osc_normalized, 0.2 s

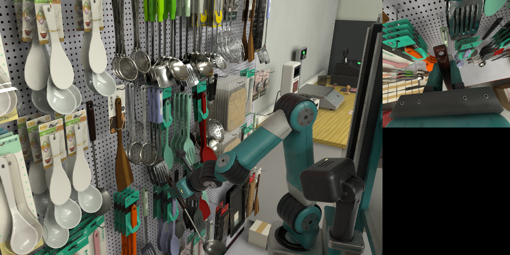R 626 -34 1105, 72 -33 -61, -37 -93 6, 20. Camera 296 912 1717, 26 -89 -36, -96 -28 0

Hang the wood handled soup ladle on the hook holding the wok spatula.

[0.002, 0.000, 0.116, 0.000, 0.000, 0.000, 1.00]
